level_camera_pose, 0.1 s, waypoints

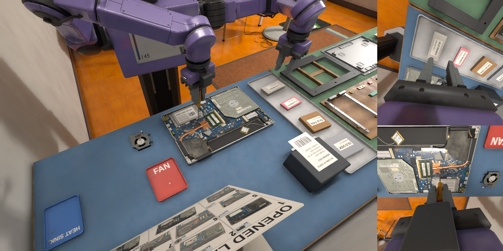R 12 451 474, 0 100 0, -79 0 -61, 16. L 345 468 636, 0 100 0, 64 0 -77, 34. Base. Camera 1390, -3 78 62, 100 4 0
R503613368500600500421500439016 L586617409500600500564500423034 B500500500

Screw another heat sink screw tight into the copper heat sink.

R503613368500600500505500400000 L586617409499600500564501423034 B500500501
